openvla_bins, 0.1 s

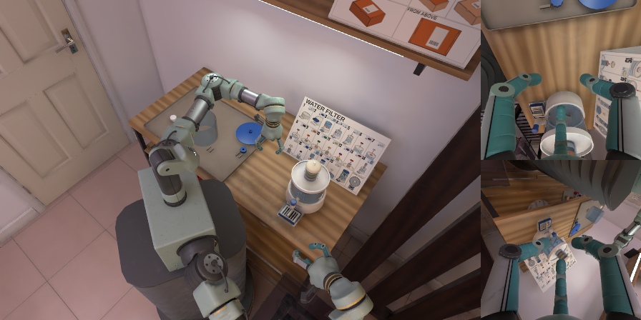R 207 297 978, -27 -20 94, -24 -93 -26, 40, tips 0 -28 147, 24 14 147, -24 14 147. L 133 -62 1375, 2 59 81, 29 -78 56, 69, tips 0 42 146, 37 -21 147, -37 -21 146. Base. Camera 1268, -2 -59 -81

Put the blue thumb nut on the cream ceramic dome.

128 128 128 128 128 128 72 128 128 128 128 128 128 128 128 128 116 126 143 128 135 138 124 128 128 128 128 128 128 128 128 128 128 128 128
